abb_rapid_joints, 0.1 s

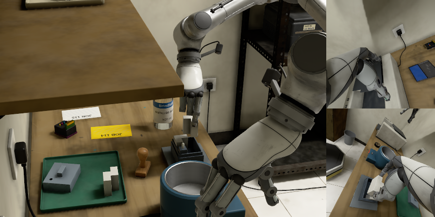R joints 66 120 -81 111 145 -56 -73, 399 -558 144, 1 0 -100, 51 86 0, 35, tips 12 11 134, 17 79 135, 7 47 76, -11 44 68. L joints 102 36 -63 78 -110 90 -118, 673 -27 318, 0 0 -100, -100 0 0, 104, tips 9 10 133, 25 -112 135, 6 -113 135, -11 -113 131. Torso joints 633. Base. Camera 1039 397 773, -44 -77 -47, -87 49 0
T_ROB_R: MoveAbsJ [66.0,120.3,-80.5,110.5,144.5,-56.3,-73.0], vmax, fine, tool0;
T_ROB_R: g_MoveTo 35.4;
T_ROB_R: Set_thumb [12.2,11.4,133.7];
T_ROB_R: Set_index [16.9,79.1,135.1];
T_ROB_R: Set_middle [6.8,47.0,76.1];
T_ROB_R: Set_ring [-10.8,43.9,67.5];
T_ROB_L: MoveAbsJ [101.5,36.2,-63.3,78.0,-110.1,89.5,-118.3], vmax, fine, tool0;
T_ROB_L: g_MoveTo 103.7;
T_ROB_L: Set_thumb [8.8,9.9,133.1];
T_ROB_L: Set_index [24.9,-112.4,134.9];
T_ROB_L: Set_middle [6.5,-112.6,135.3];
T_ROB_L: Set_ring [-11.4,-113.2,131.3];
Set_torso [633.4];
Set_base [0.0,0.0,0.0];

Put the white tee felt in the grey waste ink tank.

T_ROB_R: MoveAbsJ [66.1,117.9,-81.6,108.3,145.8,-61.3,-81.4], vmax, fine, tool0;
T_ROB_R: g_MoveTo 31.9;
T_ROB_R: Set_thumb [11.9,13.9,133.3];
T_ROB_R: Set_index [17.1,76.8,134.8];
T_ROB_R: Set_middle [6.8,47.0,76.0];
T_ROB_R: Set_ring [-10.8,43.9,67.4];
Set_base [-0.1,0.1,0.0];
